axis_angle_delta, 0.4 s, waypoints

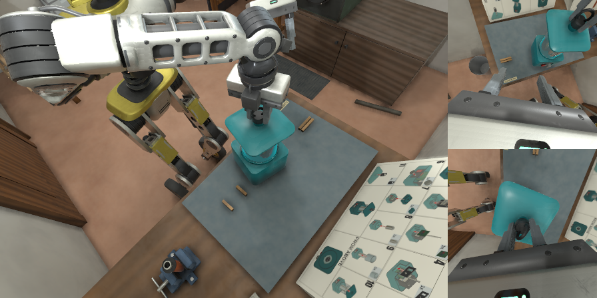R 474 -18 259, 0 0 -100, 99 16 0, 29. L 413 182 270, 45 -36 -82, -63 -78 0, 65. Base. Camera 648 -292 707, -37 32 -87, 81 57 -14

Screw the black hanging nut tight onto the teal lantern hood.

right position: 0.0 0.0 0.0; rotation: 0.00 0.00 -1.00 5.6; gripper: 0.0
left position: 0.0 0.0 0.0
base: 0.0 0.0 0.0
